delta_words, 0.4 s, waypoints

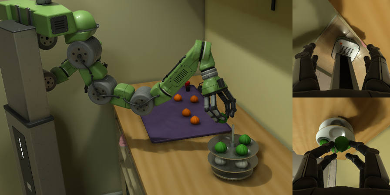R 247 628 1297, 27 88 -39, 82 0 57, 34, tips 19 -24 146, 18 27 147, -18 19 145, -18 -20 145. L -303 762 1957, 0 100 0, 83 0 -56, 126, tips 18 74 147, 18 -74 147, -18 -74 147, -18 74 147. Base. Camera 1663, -2 38 92, 100 6 0

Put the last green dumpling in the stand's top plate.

R right 6 down 17 near 34 tipaway 0 close 15t500504499i500494499m500501500r500500500 L right 0 B500500500
